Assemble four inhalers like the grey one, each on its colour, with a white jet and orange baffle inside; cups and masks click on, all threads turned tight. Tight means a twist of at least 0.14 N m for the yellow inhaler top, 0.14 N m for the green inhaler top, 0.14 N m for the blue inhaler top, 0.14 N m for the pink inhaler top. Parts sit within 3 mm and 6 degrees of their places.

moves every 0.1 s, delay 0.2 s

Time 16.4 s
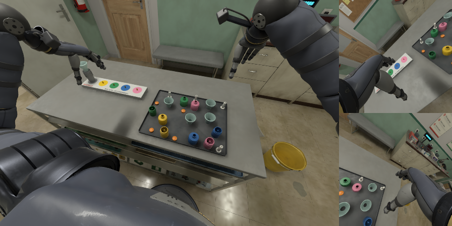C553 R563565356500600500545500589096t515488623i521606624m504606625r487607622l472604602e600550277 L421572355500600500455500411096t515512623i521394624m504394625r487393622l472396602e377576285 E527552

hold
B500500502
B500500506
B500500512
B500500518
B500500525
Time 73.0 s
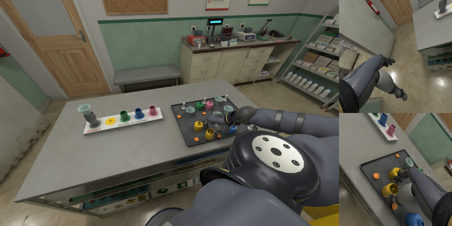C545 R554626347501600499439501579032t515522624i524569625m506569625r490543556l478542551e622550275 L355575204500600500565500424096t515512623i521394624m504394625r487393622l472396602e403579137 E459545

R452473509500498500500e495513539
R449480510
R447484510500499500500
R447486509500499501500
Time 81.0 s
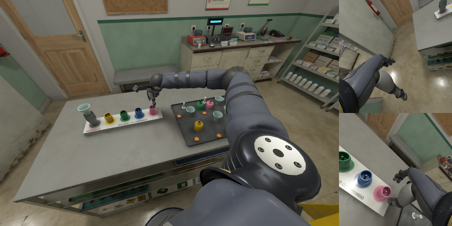C545 R480618396500600501465499594055t515512624i524581626m506582625r490540566l479539559e565556348 L355574204500600500565500424096t515512623i521394624m504394625r487393622l472396602e403579137 E459545

R554501516500509500500
R554501516500509500500
R553500516499509500500
R553500516500509499500
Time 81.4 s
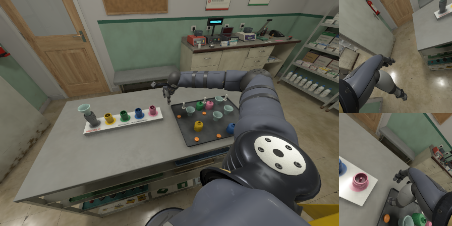C545 R506619403500600501479499598055t515512624i524581626m506582625r490540566l479539559e580556341 L355574204500600500565500424096t515512623i521394624m504394625r487393622l472396602e403579137 E459545

R553501516500509499500
R553502516500509500500
R553502517500509500500
R554501516500509500500
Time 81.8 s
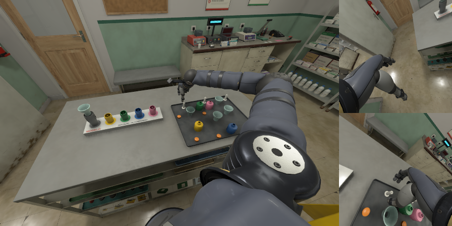C545 R526619409500600501491500600055t515512624i524581626m506582625r490540566l479539559e591556334 L355574204500600500565500424096t515512623i521394624m504394625r487393622l472396602e403579137 E459545

R553502516500509500500
R553502516500509500500
R553502516500509500500
R554503516500509500500
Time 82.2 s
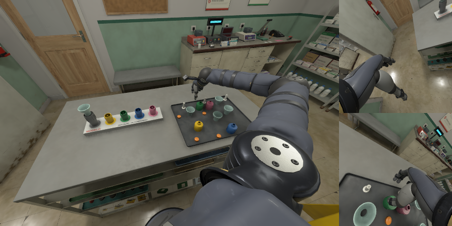C545 R552620417500600500506500600055t515512624i524581626m506582625r490540566l479539559e597555329 L355574204500600500565500424096t515512623i521394624m504394625r487393622l472396602e403579137 E459545

R553503516500509500500
R553503516500509500500
R553504516500509500500
R553504516500509499500
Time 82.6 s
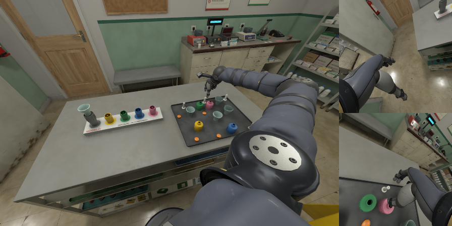C545 R572621423499600500518500598055t515512624i524581626m506582625r490540566l479539559e599555326 L355574204500600500565500424096t515512623i521394624m504394625r487393622l472396602e403579137 E459545

R553505516500509499500
R552506516501509500500
R549506515501509500500
R543507513500508499500e483504516
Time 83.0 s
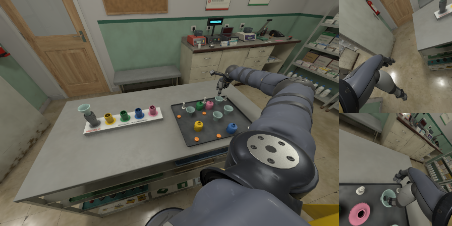C545 R595624430499600500531500595055t515512624i524581626m506582625r490540566l479539559e597556329 L355574204500600500565500424096t515512623i521394624m504394625r487393622l472396602e403579137 E459545

R532507510500506499500e483503514
R521506507
R510504503501502500500
hold
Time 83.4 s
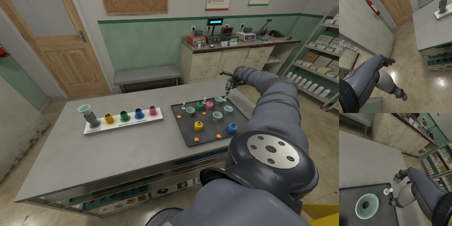C545 R610627434500600500539500592055t515512624i524581626m506582625r490540566l479539559e590558334 L355575204500600500565500424096t515512623i521394624m504394625r487393622l472396602e403580137 E459545

hold
hold
hold
hold
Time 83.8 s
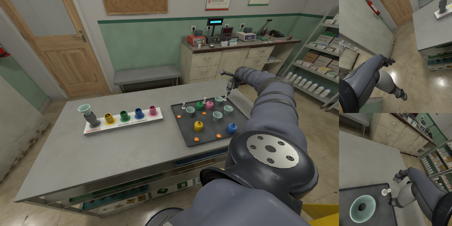C545 R610627434500600501540500592055t515512624i524581626m506582625r490540566l479539559e590559335 L355575204500600500565500424096t515512623i521394624m504394625r487393622l472396602e403580137 E459545

hold
hold
R500501499
hold
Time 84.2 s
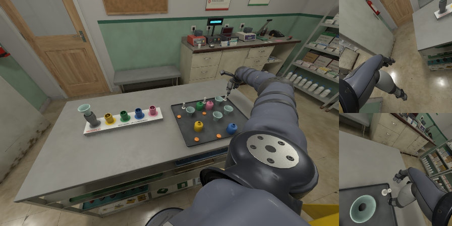C545 R610627434500600501540500592055t515512624i524581626m506582625r490540566l479539559e590559334 L355575204500600500565500424096t515512623i521394624m504394625r487393622l472396602e403579137 E459545

hold
hold
R500507500t500505500i500495500m500495500
R500513500
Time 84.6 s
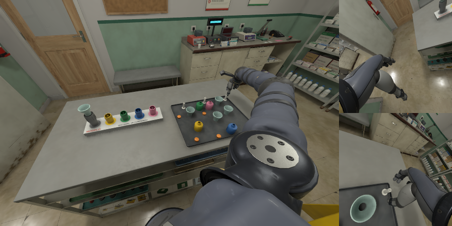C545 R610628434500600501540500592055t515512624i524581626m506582625r490540566l479539559e590559334 L355575204500600500565500424096t515512623i521394624m504394625r487393622l472396602e403580137 E459545

R500515500t500505500i500495500m500495500
R500514500t500504500i500495500m500495500
R500512500t500504500i500495500m500495500
R500509500t500504500i500495500m500495500
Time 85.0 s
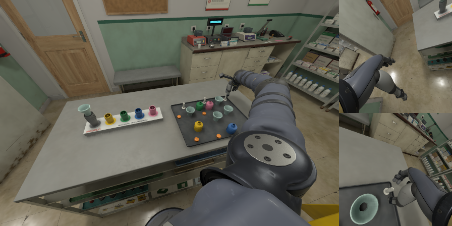C545 R610633434499600501540500592044t515517624i524576626m506576625r490540566l479539559e588561336 L355575204500600500565500424096t515512623i521394624m504394625r487393622l472396602e403579137 E459545

Rt500504500i500494500m500495500
R500501500t500504500i500494500m500495500
Rt500504500i500494500m500495500
Rt500505500i500494500m500495500
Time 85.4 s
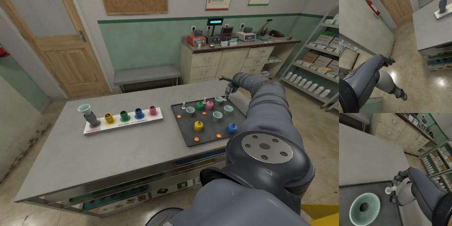C545 R610636434500600500540500592032t515522624i524569626m506569625r490540566l479539559e587563336 L355575204500600500565500424096t515512623i521394624m504394625r487393622l472396602e403579137 E459545

Rt500505500i500494500m500495500
Rt500505500i500494500m500495500
Rt500505500i500494500m500495500
Rt500505500i500494500m500495500
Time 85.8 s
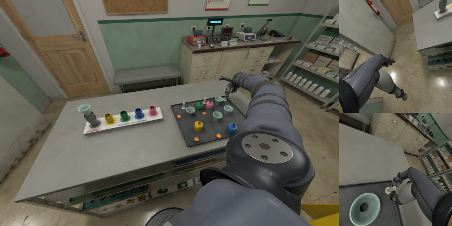C545 R610636434500600501540500592020t515527625i524561626m506563625r490540566l479539559e587563336 L355575204500600500565500424096t515512623i521394624m504394625r487393622l472396602e403580137 E459545

Rt500505500i500494500m500495500
Rt500505500i500494500m500495500
Rt500505500i500494500m500495500
Rt500501500i500498499m500495500
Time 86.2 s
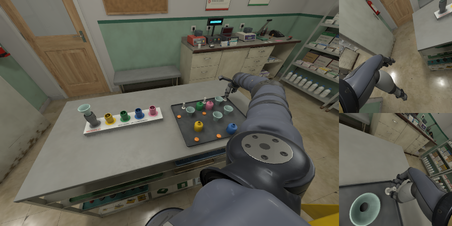C545 R610636434500600501540500592008t515532625i524555626m506557625r490540566l479539559e587563336 L355575204500600500565500424096t515512623i521394624m504394625r487393622l472396602e403580137 E459545

Rt500503499i499496498m500499499
Rt501507498i499495498m500498499r500500499l500500499
R499498500i500498499r500500497l500500498
R498486499m500499499l500500497
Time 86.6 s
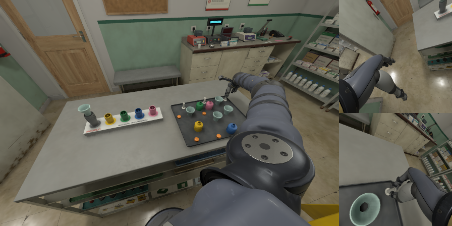C545 R610636434500600501540500592007t514531625i524551626m506555625r490540566l479539559e587563336 L355575204500600500565500424096t515512623i521394624m504394625r487393622l472396602e403579137 E459545

R494472498499499500500r500500497
R482465493499498500500
R467465489500497500500m500498499r500501498l500501498
R458470487500496500500
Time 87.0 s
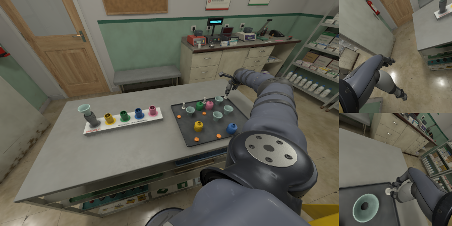C545 R606626433500600500538501592006t514532625i524550626m506555625r490540562l479539557e592558333 L355575204500600500565500424096t515512623i521394624m504394625r487393622l472396602e403579137 E459545

R453476486500495500500
R450482485500495500500
R449486485500495500500
R448488485499495500500
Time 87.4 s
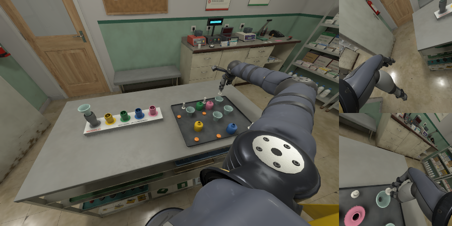C545 R584614426500600501532499595006t514532625i524550626m507555625r491541561l479540555e600555326 L355575204500600500565500424096t515512623i521394624m504394625r487393622l472396602e403579137 E459545

R448490484499495501500
R447492484499495501500
R447494484500495500500
R447495484500495500500
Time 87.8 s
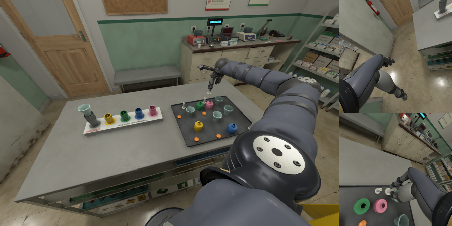C545 R564611420500600500526500597006t514532625i524550626m507555625r491541561l479540555e599554327 L355575204500600500565500424096t515512623i521394624m504394625r487393622l472396602e403579137 E459545

R448495484499495500500
R448495484499494500500
R447496485500494500500e483497514 Le500501500
R447497485500495500500e480496516
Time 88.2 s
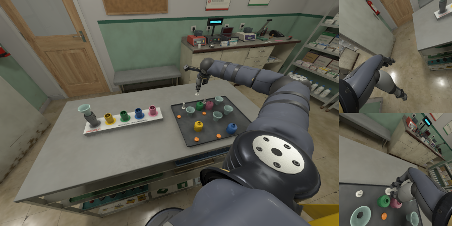C545 R542608414500600500518500598006t514532625i524550626m507555625r491541561l479540555e594555331 L355575204500600500565500424096t515512623i521394624m504394625r487393622l472396602e403580137 E459545

R447497484500495501500e478497516
R448499483499495501500e476499517
R448498484499495500500e473498517
R447499485500495500500e469498518
